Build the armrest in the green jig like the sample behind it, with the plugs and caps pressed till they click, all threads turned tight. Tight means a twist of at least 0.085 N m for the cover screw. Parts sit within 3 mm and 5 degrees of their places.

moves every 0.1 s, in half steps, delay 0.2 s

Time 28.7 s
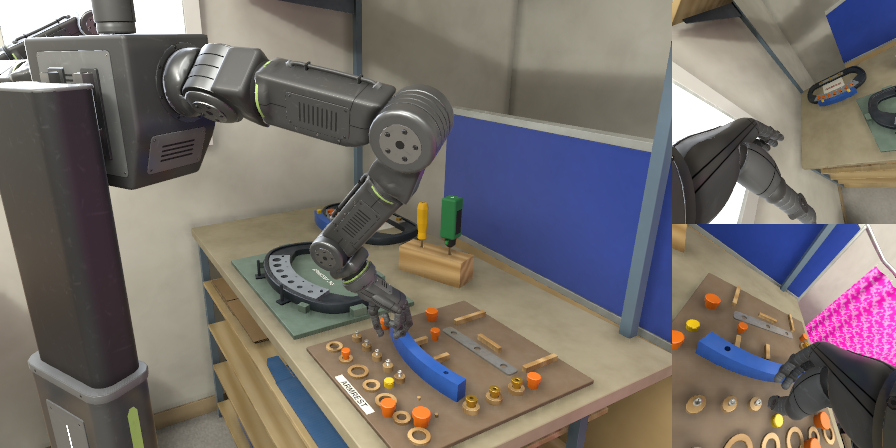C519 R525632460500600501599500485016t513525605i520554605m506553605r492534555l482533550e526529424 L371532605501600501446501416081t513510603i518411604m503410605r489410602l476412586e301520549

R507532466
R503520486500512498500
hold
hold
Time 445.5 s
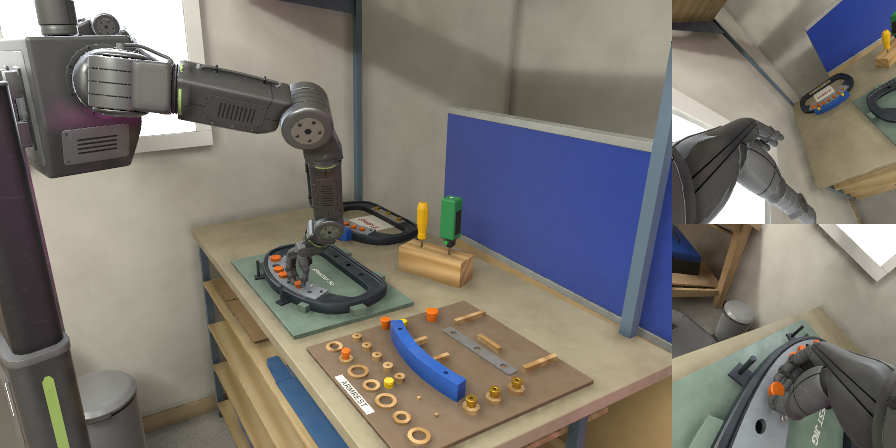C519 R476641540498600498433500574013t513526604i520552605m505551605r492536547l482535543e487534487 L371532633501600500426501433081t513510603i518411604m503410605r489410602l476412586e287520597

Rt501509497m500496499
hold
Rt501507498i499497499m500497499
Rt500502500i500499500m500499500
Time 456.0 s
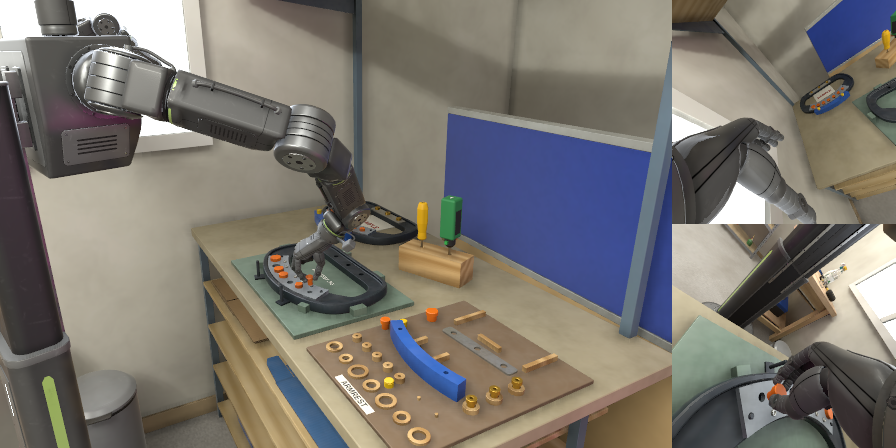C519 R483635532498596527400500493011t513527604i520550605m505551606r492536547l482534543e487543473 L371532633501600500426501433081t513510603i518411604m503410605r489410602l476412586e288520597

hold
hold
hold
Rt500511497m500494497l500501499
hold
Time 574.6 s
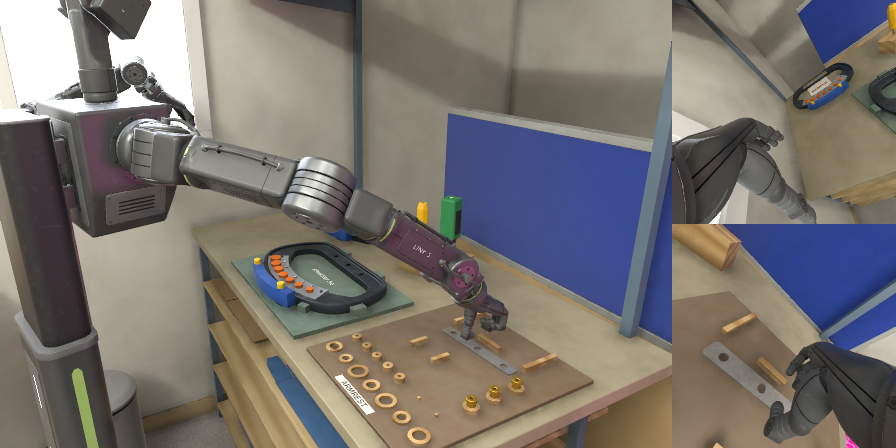C519 R571642476500600501587500550023t513515590i514564592m505536562r492534555l482533550e494557439 L383562639501600500425501433081t513510603i518411604m503410605r489410602l476412586e299549603

hold
hold
R482516499e504494504
R468534499e502498502
R462542499e500502500
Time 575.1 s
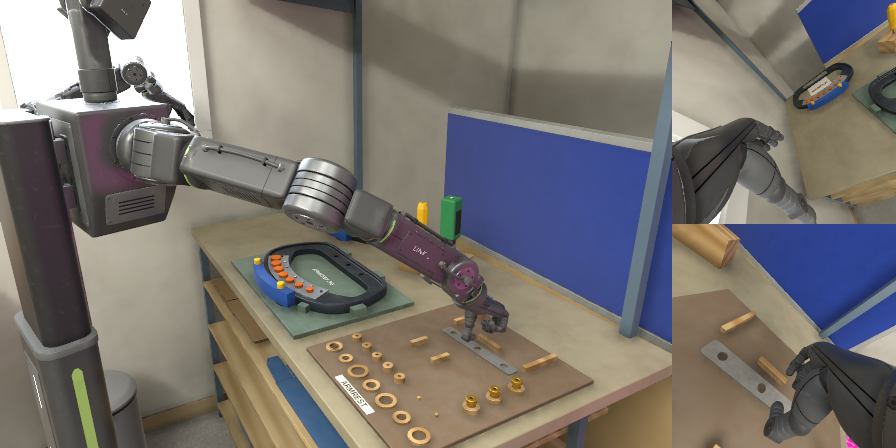C519 R570643476500600500587500549023t513515590i514564592m505536562r492534555l482533550e494557440 L383562639501600500425501433081t513510603i518411604m503410605r489410602l476412586e299549603

R468542499e496514498
R478534499
R486528497
R490520494
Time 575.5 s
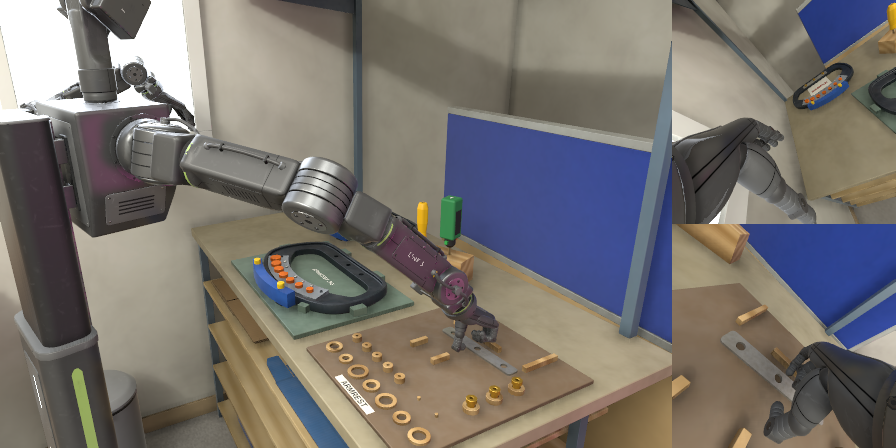C519 R566649476500600500587500549023t513515590i514564592m505536562r492534555l482533550e494558440 L383562639501600500425501433081t513510603i518411604m503410605r489410602l476412586e299549603

R492512490
R492506488
R491502484
R491500484
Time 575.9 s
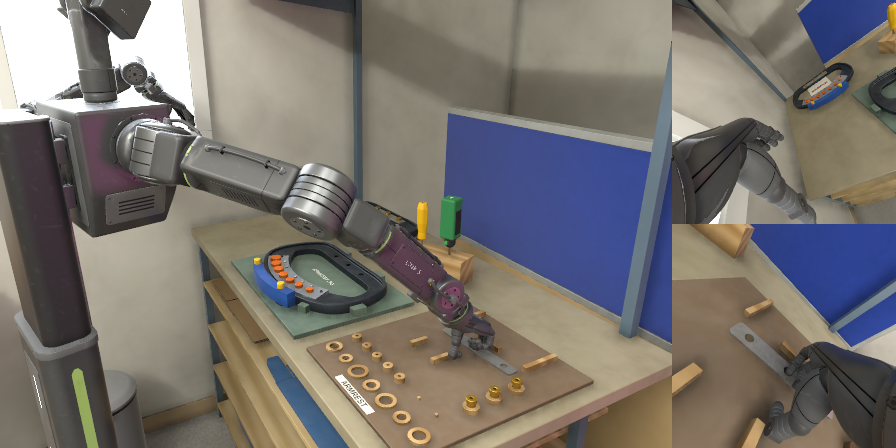C519 R565652475500600500587500550023t513515590i514565592m505536562r492534555l482533550e494560439 L383562639501600500425501433081t513510603i518411604m503410605r489410602l476412586e299549603

R489500482
R489500482
R489500480
R489500480
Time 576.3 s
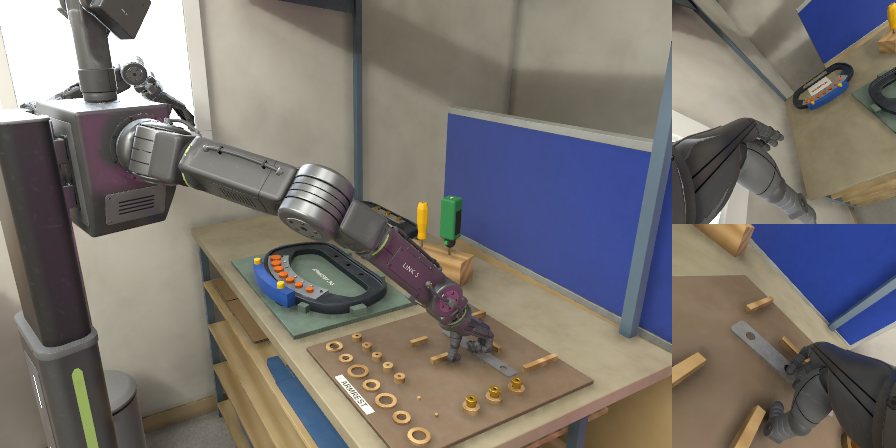C519 R563652473500600500587500550024t513515590i514566592m505536562r492534555l482533550e493559437 L383562639501600500425501433081t513510603i518411604m503410605r489410602l476412586e299549603

R489500480i499497499
R489500480
R491498482
R493490486
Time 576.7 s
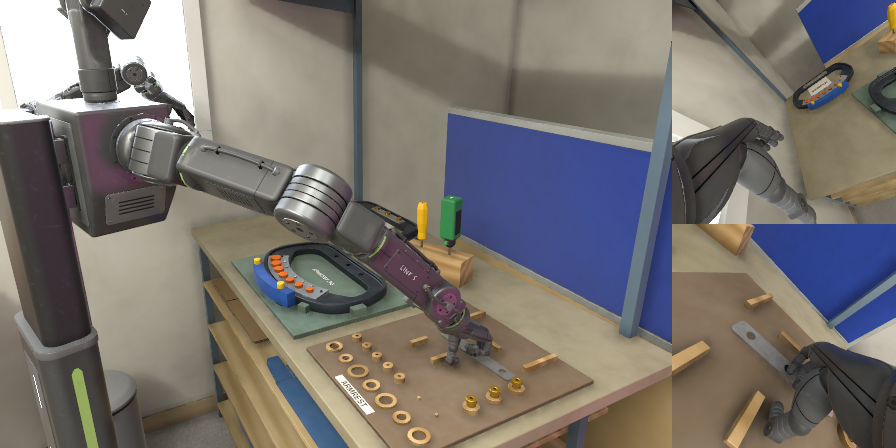C519 R562652470500600500587500550024t513514590i513565591m505536562r492534555l482533550e491559435 L383562639501600500425501433081t513510603i518411604m503410605r489410602l476412586e299549603

R496480490
R510466498
R524456505
R534452509i500501500
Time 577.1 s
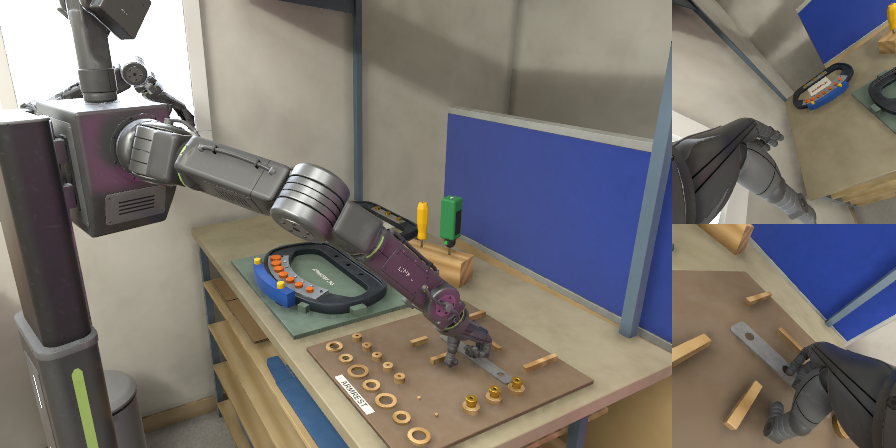C519 R562650468500600500587500549023t513514590i513564591m505536562r492534555l482533550e491558433 L383562639501600500425501433081t513510603i518411604m503410605r489410602l476412586e299549604

R538456509
R528470507
hold
hold
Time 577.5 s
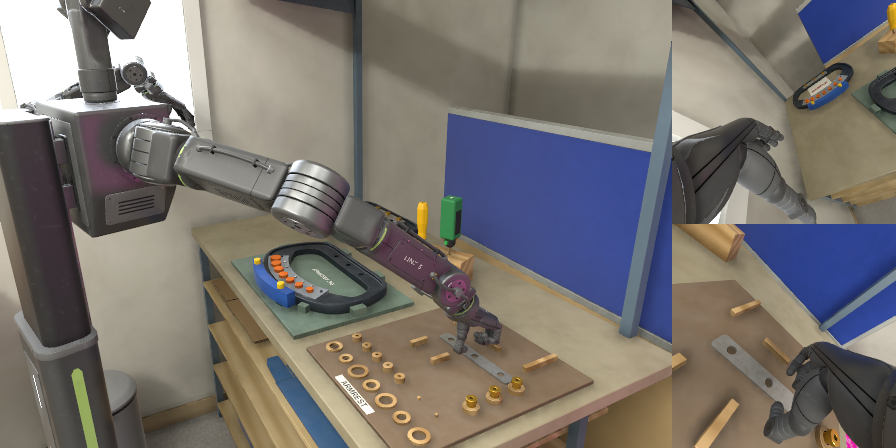C519 R567644470500600500587500549023t513514590i513564591m505536562r492534555l482533550e491557434 L383562639501600500425501433081t513510603i518411604m503410605r489410602l476412586e299549604

R500496500
hold
hold
R496516508
R495532516498502500500
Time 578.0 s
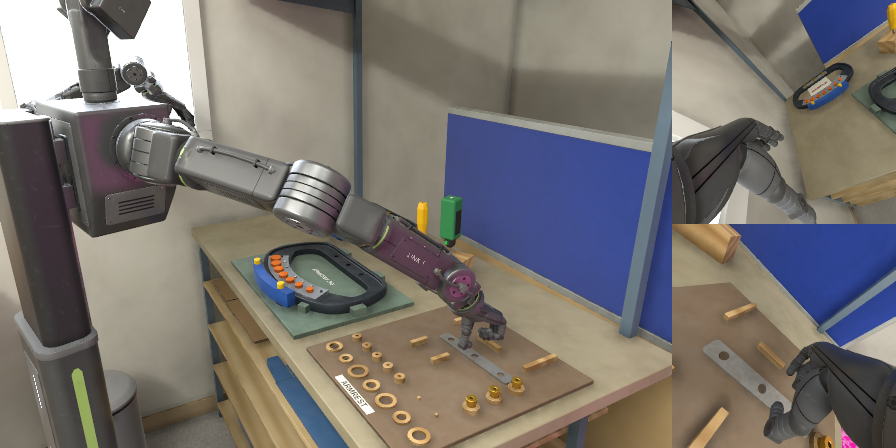C519 R568643470500600500587500549023t513514590i513565591m505536562r492534555l482533550e491557434 L383562639501600500425501433081t513510603i518411604m503410605r489410602l476412586e299549603

R493542520498504500500
R495542518
R496538512
R496532506
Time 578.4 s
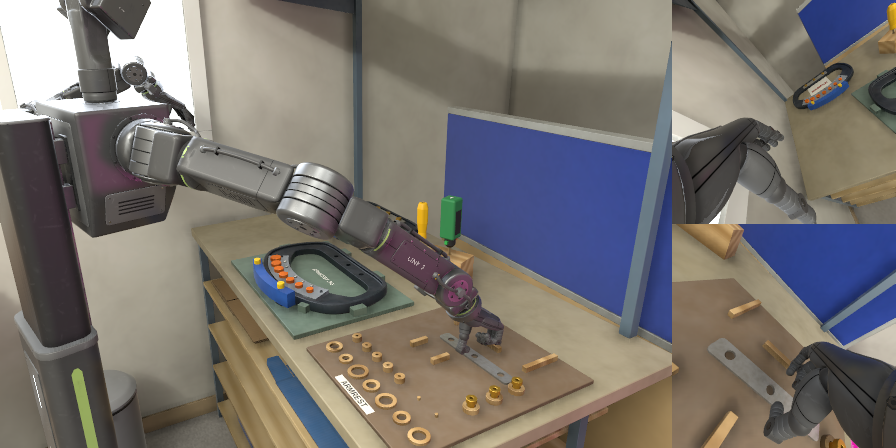C519 R567649473500600499588500548023t513514590i513565591m505536562r492534555l482533550e493559438 L383562639501600500425501433081t513510603i518411604m503410605r489410602l476412586e299549604

R496522502
R498512500
hold
hold
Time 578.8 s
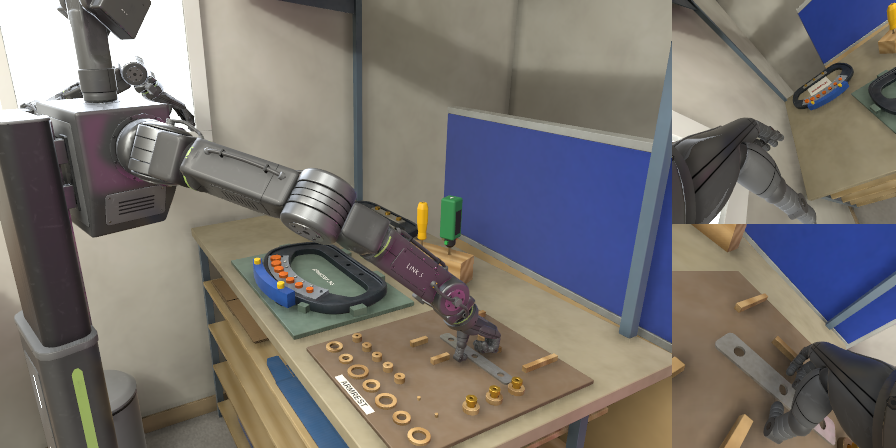C519 R567652473500600500588500548023t513514590i513565591m505536562r492534555l482533550e493562440 L383562639501600500425501433081t513510603i518411604m503410605r489410602l476412586e299549603

hold
Ri500500501
Rt500502500i500498501
Rt501504500i501496501
Ri501495500
Rt501503500i501495500
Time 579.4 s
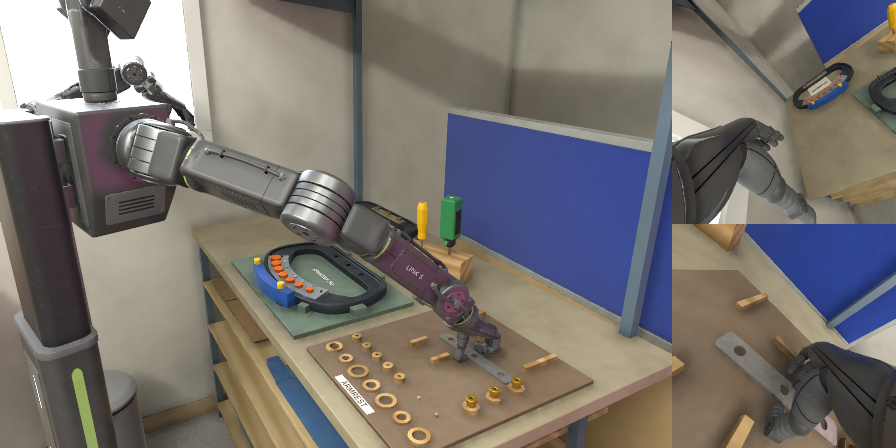C519 R567652473500600500588500548020t513517590i514563592m505536562r492534555l482533550e493562440 L383562639501600500425501433081t513510603i518411604m503410605r489410602l476412586e299549603

Ri500495500
Rt500502500i500495500
Rt500502500i500495500
Rt500503500i500495500
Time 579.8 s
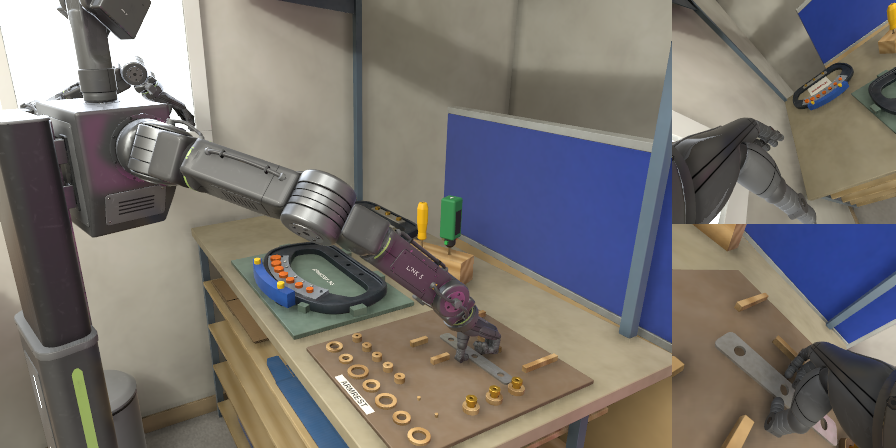C519 R567653473500600499588500548016t514519590i514558591m505536562r492534555l482533550e493562440 L383562639501600500425501433081t513510603i518411604m503410605r489410602l476412586e299549603

Rt500503500i500501500
Rt500501500i500499500
Rt500502499i500496499m500500499
Rt500502499i501495498m500500498r500500498l501500498
Rt500503499i501494498m500500497
Rm500500497r500500497
Rt500504499i501494498m500500497l500500498
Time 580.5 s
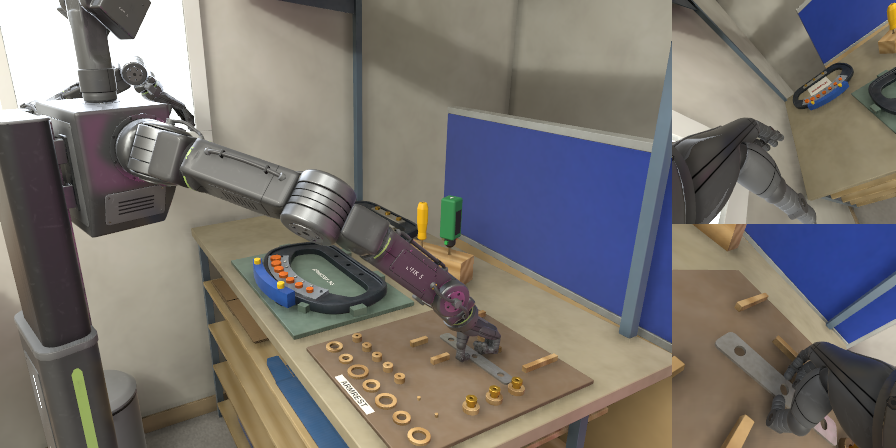C519 R567652473500600499588500548012t514521590i514557591m505537559r492534553l482533548e493562440 L383562639501600500425501433081t513510603i518411604m503410605r489410602l476412586e299549603

Ri501493498r500500498l500500498
Rt500505498m500500498r500500498
Rt500506498i501492497m500500498r500500498l500500498
hold
R498496500t501507497i502490496m500500498r500500498l500501498
R498476500e500476494
R496448502t501508497m500500498r500501498l500501498
